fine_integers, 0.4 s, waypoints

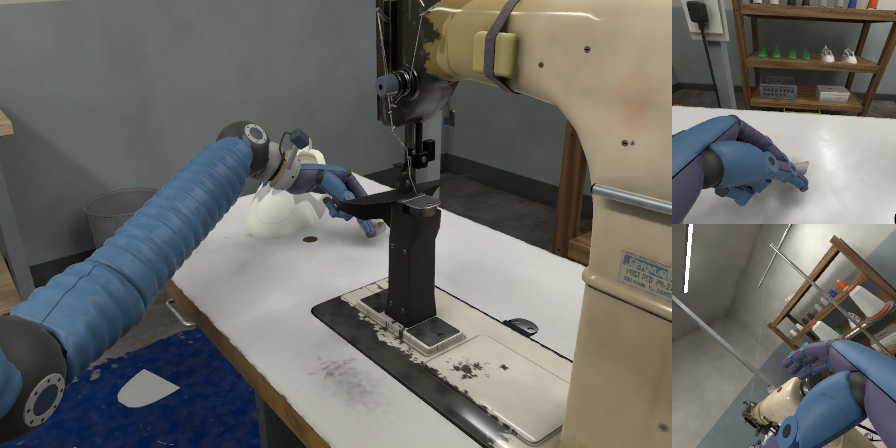R 542 -54 1221, -6 99 12, 100 6 6, 116, tips 15 -27 139, 23 111 142, 6 111 142, -11 111 137. L 804 690 783, 26 -65 -71, -93 -38 0, 0, tips 20 -37 145, 16 -52 140, 6 -37 67, -9 -35 58. Camera 271 -14 1176, 51 76 -40, 82 -57 -4
54179,-5406,122110,-10487,-11889,-12608,11620,1504,-2702,13872,2304,11069,14224,605,11095,14215,-1054,11149,13747,80383,68957,78274,21311,-14289,8744,0,1976,-3727,14452,1563,-5183,14022,644,-3742,6694,-878,-3531,5789

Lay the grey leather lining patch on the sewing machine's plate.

54082,-5475,122148,-10481,-11890,-12616,11620,1502,-2701,13872,2305,11069,14224,606,11094,14215,-1056,11148,13747,77198,69494,82051,21310,-14307,8740,0,1641,-5177,14210,1783,-3380,13388,643,-3741,6442,-928,-3641,5630
